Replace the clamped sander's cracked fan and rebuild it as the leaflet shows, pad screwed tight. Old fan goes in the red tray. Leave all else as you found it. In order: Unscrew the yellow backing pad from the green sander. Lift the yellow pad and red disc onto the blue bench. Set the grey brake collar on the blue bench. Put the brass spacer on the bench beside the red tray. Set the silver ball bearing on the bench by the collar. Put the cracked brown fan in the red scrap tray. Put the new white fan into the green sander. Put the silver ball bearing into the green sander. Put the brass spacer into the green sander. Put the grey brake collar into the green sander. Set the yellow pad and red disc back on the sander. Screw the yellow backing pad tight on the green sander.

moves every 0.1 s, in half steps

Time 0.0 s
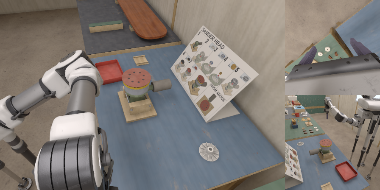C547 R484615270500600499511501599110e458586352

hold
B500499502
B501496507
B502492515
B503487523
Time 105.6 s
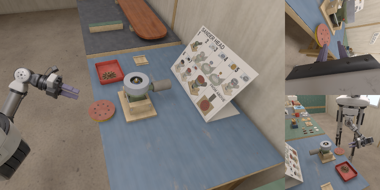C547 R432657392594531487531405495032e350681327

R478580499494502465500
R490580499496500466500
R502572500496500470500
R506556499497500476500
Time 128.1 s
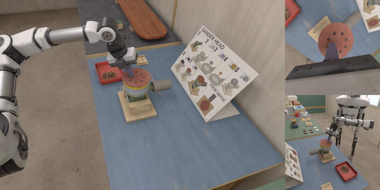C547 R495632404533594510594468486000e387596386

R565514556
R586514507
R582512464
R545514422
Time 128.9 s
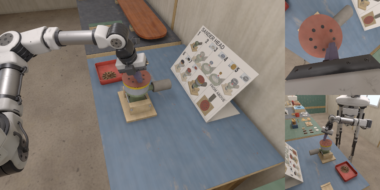C547 R501633393534593512594468486000e392592386

R424514568
R476514600
R531514603
R581514565
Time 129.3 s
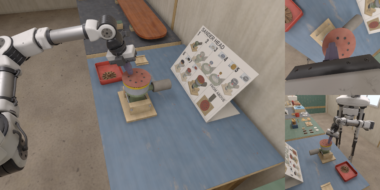C547 R495633409533594510594468486000e389597386

R603514517
R594514458
R562514414
R505514395
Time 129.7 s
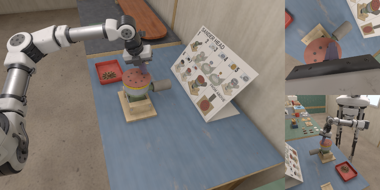C547 R510633405532594512594470487000e403593388

R452514403
R411516453e409512485
R399516498e405526484
R426516517
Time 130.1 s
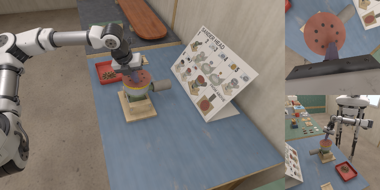C547 R498632394535593512593467485000e388594385

R461516513
hold
hold
hold
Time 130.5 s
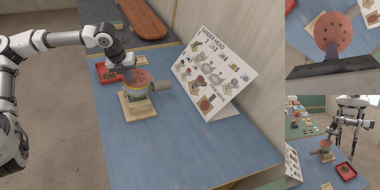C547 R494633395535593511593467486000e385595385

hold
R483512522
R476512537
R478514537
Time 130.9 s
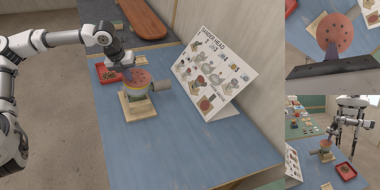C547 R492633397534593510593467486000e384596385

hold
hold
hold
R493512511
hold
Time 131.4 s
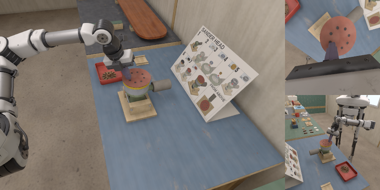C547 R492633399534594510594468486000e383596385

R493508511
R493492509501498508500
R489470507499498512500
R481442496498500516500
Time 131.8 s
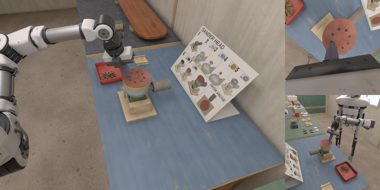C547 R490629400528595509595473487000e385594384

R468420486497502521540
R449416478493502525540
R434420472491502525540
R430424470491502525540
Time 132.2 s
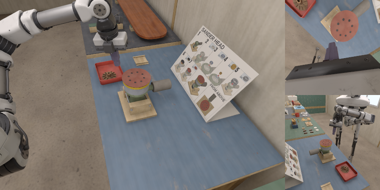C547 R479612395513599504598488486002e386582380

R434432470493502523540
R447446476494502519540
R462462483496500515540
R479482493497500508540
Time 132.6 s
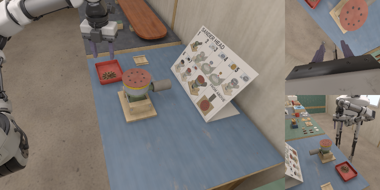C547 R469602391501600501599500486059e385574375

R494494497498500502540
R500500500498500500540
R500500500500500500529
hold
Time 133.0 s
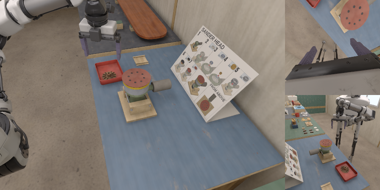C547 R469601391500600500599500485110e385574375

R500502500500500500500
hold
hold
hold
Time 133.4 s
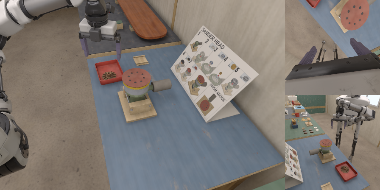C547 R469601391500600500599500485110e385574375

hold
hold
hold
hold
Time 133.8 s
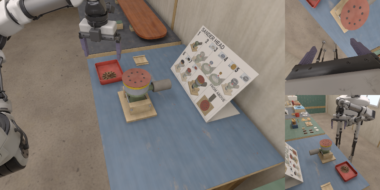C547 R469601391500600500599500485110e385574375

hold
hold
hold
hold
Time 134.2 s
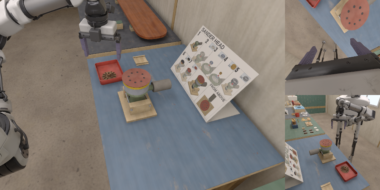C547 R469601391500600500599500485110e385574375

done
